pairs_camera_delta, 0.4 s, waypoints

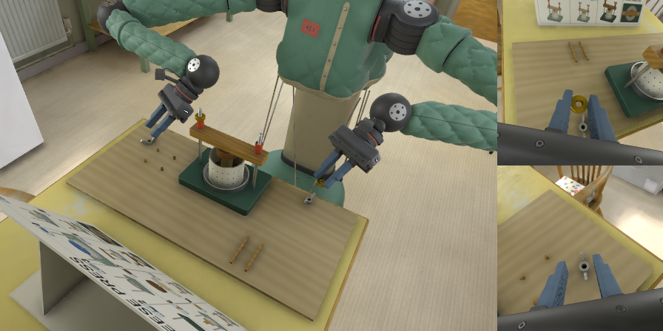R -265 -103 997, -69 70 19, -48 -64 60, 36. L 172 29 824, -70 71 7, -57 -61 56, 23. Base. Camera 704, 9 -72 -69

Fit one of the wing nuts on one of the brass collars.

R: position x=+0 y=+0 z=+0 rotation rx=-0.1 ry=+0.1 rz=-0.1 | L: position x=-83 y=-75 z=-39 rotation rx=+0.1 ry=-2.5 rz=-2.3 grip=-6 | base forward=+0 left=+0 turn_left=+0.0
